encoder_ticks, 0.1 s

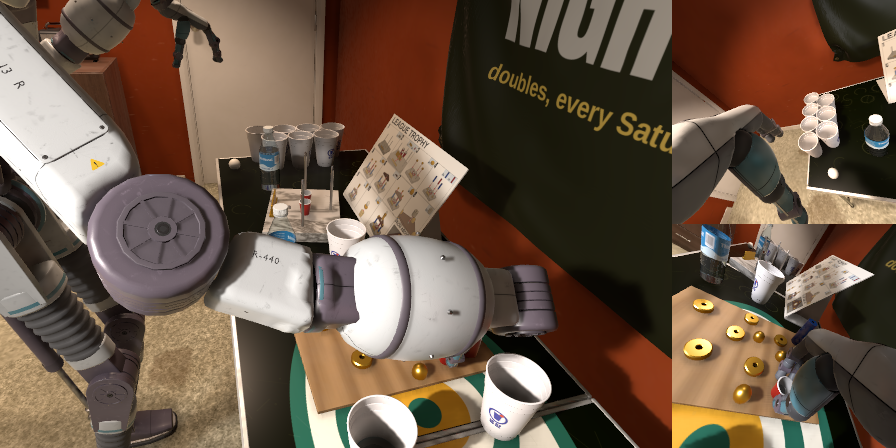R joints 46 38 -38 51 91 -71 -88, 708 -398 45, 1 2 -100, 26 97 2, 25, tips 21 34 153, 34 78 155, 9 81 155. L joints -20 33 53 139 41 -94 22, 314 581 374, 2 2 -100, -87 -50 -3, 119, tips 21 14 152, 30 -130 154, 6 -130 154. Torso joints 566. Base. Camera 333 -846 624, 26 81 -52, 96 -28 5
2574,2475,1621,2623,3079,1243,1052,25,21,34,153,34,78,155,9,81,155,1818,2427,2652,3635,2517,973,2294,119,21,14,152,30,-130,154,6,-130,154,566,0,0,2048

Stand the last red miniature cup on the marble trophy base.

2574,2475,1621,2623,3079,1243,1052,8,22,42,152,33,76,154,8,78,154,1818,2427,2653,3635,2517,973,2293,119,21,14,152,30,-130,154,6,-130,154,566,0,0,2048
